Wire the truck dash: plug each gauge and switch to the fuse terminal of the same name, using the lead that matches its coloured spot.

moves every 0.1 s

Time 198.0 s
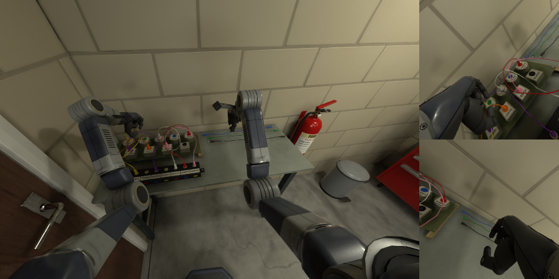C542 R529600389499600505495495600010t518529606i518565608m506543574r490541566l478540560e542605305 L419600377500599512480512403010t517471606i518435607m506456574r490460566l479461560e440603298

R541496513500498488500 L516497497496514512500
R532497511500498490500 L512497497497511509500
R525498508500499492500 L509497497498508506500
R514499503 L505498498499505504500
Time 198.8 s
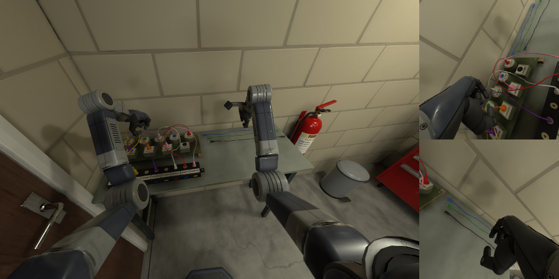C542 R543599393513599504492497600010t518529606i518565608m506543574r490541566l478540560e548601309 L423599376488599508463503407010t517471606i518435607m506456574r490460566l479461560e440601299

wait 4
R499500498 L500500498
hold
L500500499
L500500499
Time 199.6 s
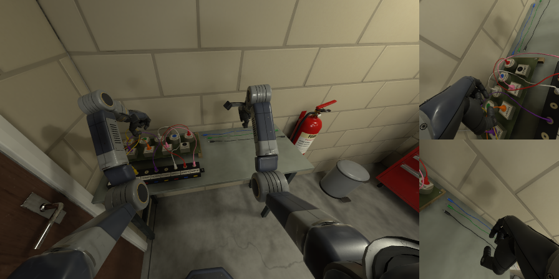C542 R542600393513599504492497600010t518529606i518565608m506543574r490541566l478540560e548601308 L423599376488599508463503407010t517471606i518435607m506456574r490460566l479461560e440601299

hold
hold
B502495500
B507486499
B512476499
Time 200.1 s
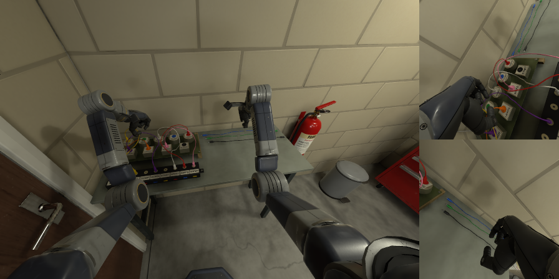C541 R543599394513599505492496600010t518529606i518565608m506543574r490541566l478540560e550601309 L424599377488599509463504407010t517471606i518435607m506456574r490460566l479461560e442601300

R506502502500500500500 B516467498
B520458498
B523452497
B526447497
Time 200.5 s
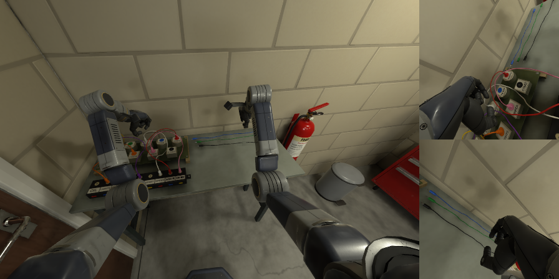C541 R543600394514599504492497600010t518529606i518565608m506543574r490541566l478540560e549601309 L424599377488599508463503407010t517471606i518435607m506456574r490460566l479461560e441601299

B527444497
B528442497
B528442497
B528443497
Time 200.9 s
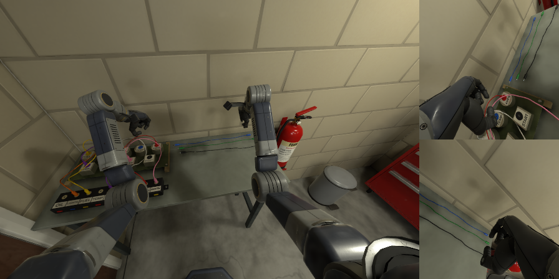C542 R542600393514599505492497600010t518529606i518565608m506543574r490541566l478540560e548601308 L423599376488599508463503407010t517471606i518435607m506456574r490460566l479461560e440601299

B526446497
B523451498
B520458498
B517466498
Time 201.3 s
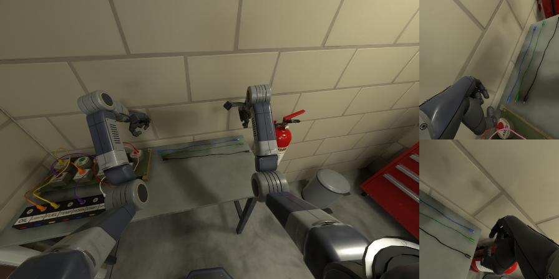C542 R542600393513599504492497600010t518529606i518565608m506543574r490541566l478540560e547601308 L423599376488599508463503407010t517471606i518435607m506456574r490460566l479461560e439601298

B513474498
B508483499
R497498498
hold
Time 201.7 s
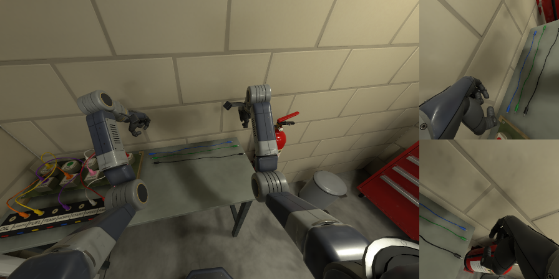C542 R542600393513599504492497600010t518529606i518565608m506543574r490541566l478540560e547601307 L423599376488599508463503407010t517471606i518435607m506456574r490460566l479461560e439601298

hold
hold
hold
hold
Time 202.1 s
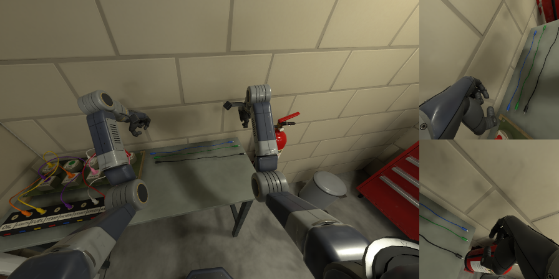C541 R542599393514599505492496600010t518529606i518565608m506543574r490541566l478540560e549601309 L423599376488599508463503407010t517471606i518435607m506456574r490460566l479461560e441601299

hold
hold
hold
hold
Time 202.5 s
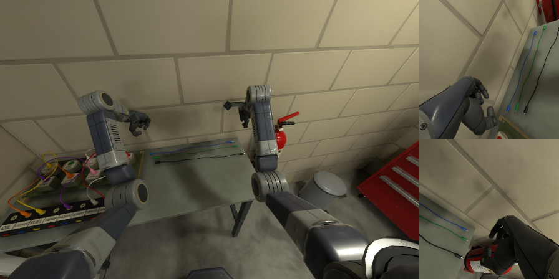C542 R542599393513599505492497600010t518529606i518565608m506543574r490541566l478540560e548601308 L423599376488599508463503407010t517471606i518435607m506456574r490460566l479461560e440601299

R502509498 L501509498
R505520497500499500500 L502520498
R507531495 L502531498
R509539493500499500500 L502540497
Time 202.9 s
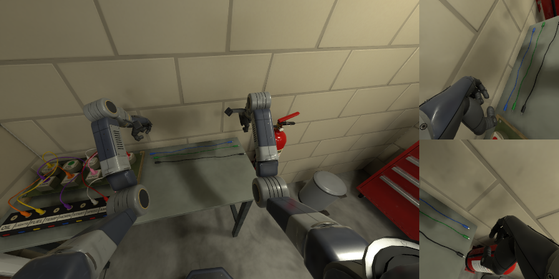C542 R544608392514599505491497600010t518529606i518565608m506543574r490541566l478540560e549606305 L424608376488599508463503407010t517471606i518435607m506456574r490460566l479461560e441606295

R511548492500498500500 L502550496
R511554493501497500500 L503555496
R509554494 L503554497500499500500
R506549495 L503549497
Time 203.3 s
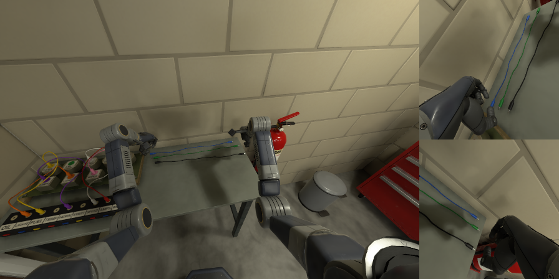C541 R548631390513599505488496599010t518529606i518565608m506543574r490541566l478540560e552618294 L425631375488599508464503407010t517471606i518435607m506456574r490460566l479461560e443618285

R502541497 L502541497
R501534498 L501534497
R500526499 L501526498
R500519499 L501518498
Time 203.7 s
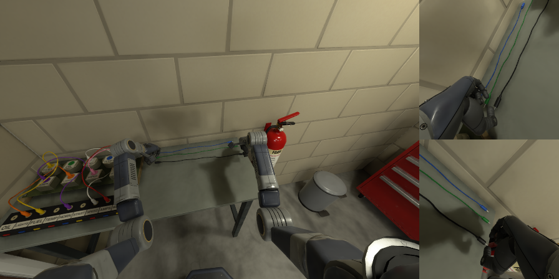C541 R549647390513599505488496599010t518529606i518565608m506543574r490541566l478540560e552623288 L425647374488599508464503407010t517471606i518435607m506456574r490460566l479461560e444623279

R500509499 L500509498
R500502499
L500499499
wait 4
R501498499
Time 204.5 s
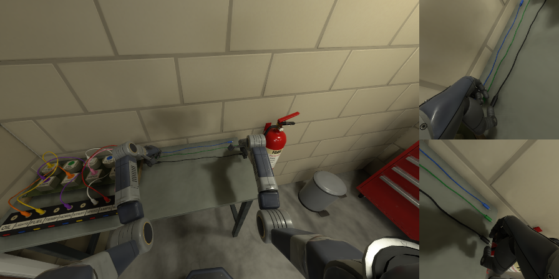C541 R549649390513599505488496599010t518529606i518565608m506543574r490541566l478540560e552623287 L425649374488599508464503407010t517471606i518435607m506456574r490460566l479461560e444623278

hold
hold
hold
R497502503500504500500 L502501502500499499500
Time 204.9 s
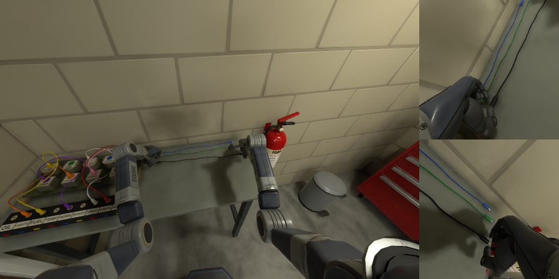C541 R549649390513599505489496599010t518529606i518565608m506543574r490541566l478540560e552623287 L425649374488599508464503407010t517471606i518435607m506456574r490460566l479461560e444623278

R495506506500508500500 L504504505
R495508507500506500500 L505508505
R497509505 L505509504
R498509502 L503509501
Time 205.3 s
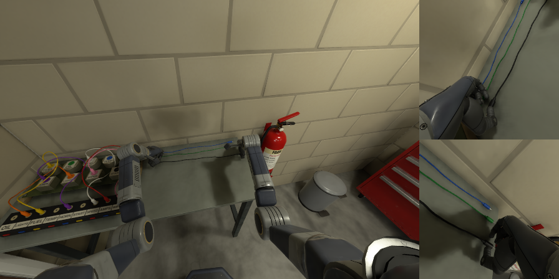C542 R547653393514599504496497600010t518529606i518565608m506543574r490541566l478540560e551622289 L427653377489599508465503406010t517471606i518435607m506456574r490460566l479461560e445623279

R499509500 L501508499
R500507498 L501507499
R500504498 L500505499
R500502499
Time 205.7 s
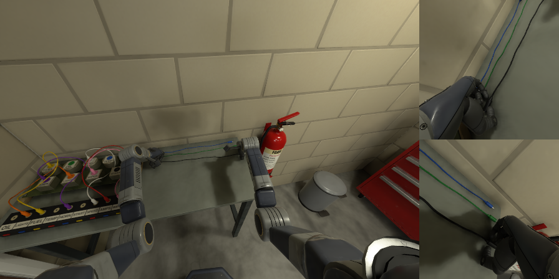C541 R547656393514599504496496600010t517529606i518565608m506543574r490541566l478540560e551622289 L428656377489599508465504407010t517470606i518435607m506456574r490460566l479461560e445623278

Rt500501500
hold
Lt501501500
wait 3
Rt500504500i500496500 L501500499500492500500t500497501i500504501
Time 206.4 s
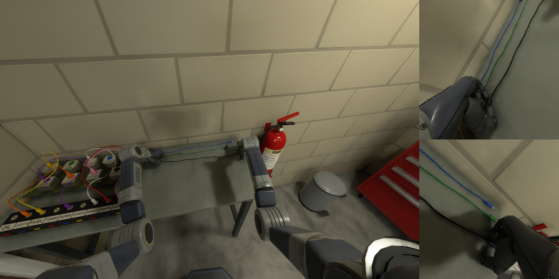C541 R547656393514599504496496600009t517529606i518565607m506543574r490541566l478540560e551622289 L427656377489599508466503406010t518471606i518435607m506456574r490460566l479461560e445623278

R501501499t500505500 L501500499500484500500t500496501
Ri500495500 L501501499500483501500i501505500
Ri500496500 L501501498500485501500t500497500i501505500
Ri500496500 L501501498500491500500i501505500
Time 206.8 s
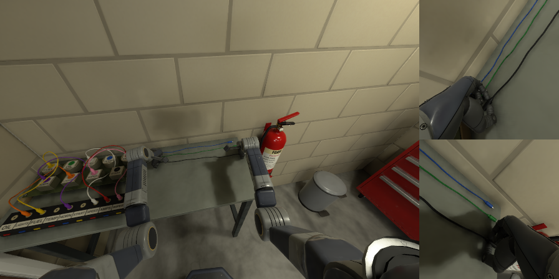C541 R547656393514599504496496600002t517534606i518559607m506543574r490541566l478540560e550622289 L428656377487599505489503401003t517467607i519441608m506456574r490460566l479461560e448625276

Rt500501501i500496501 Li499500500
Rt500498500i500500501 Lt501500499i500501499r500499499l500500499
Rt500501499i500499499m500500499r500500499l501500499 Lt501498498i500502498m500500497r500500497l500500497
Rt501502498i501498498m500500497r500500497l501500497 Ll501500497
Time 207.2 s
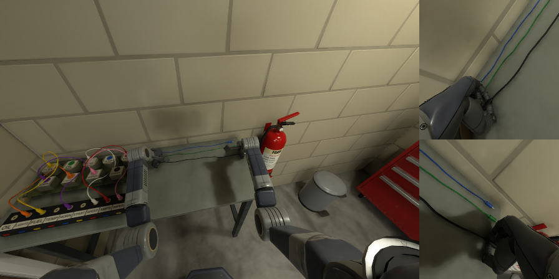C541 R547656393514599504496496600002t517534606i518558607m506543573r490541565l479540559e551622289 L428656377487599505490503401002t518466606i518442607m506456573r490460564l479461558e449625276

Rt501504499i501497499 Lt500497499i500504499m500500497r500500497
Rm500500497r500500497 Lm500500497r500500497l501499498
R500500499t500503499m500500497r500500497l500500498 Lm500500497r500500497l500500498
R500500499500500498500i500497499m500500497l500500498 L500500499501500502500m500500497r500500497l500500498
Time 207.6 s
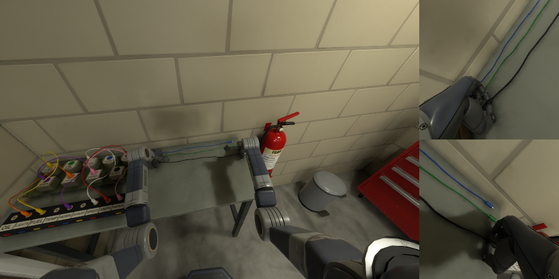C541 R547656393514599504496496600001t518535606i519558607m506544569r490540561l479540556e551622289 L428656377486599505490504401001t517466606i519443607m507456569r490460561l479460555e448625276

R500500499500501490500m500500497r500500497l500501498 L500500499501499510500t501497499i501504499m500500497r500500497l500500498
R499500499500501481500m500500497r500501497l501501498 L500500499502499519500
R499500499501501477500 L501500499502499523500m500500497r499499498l500499498
R500500499501501476500m500501498l500501498 L501500499502499524500
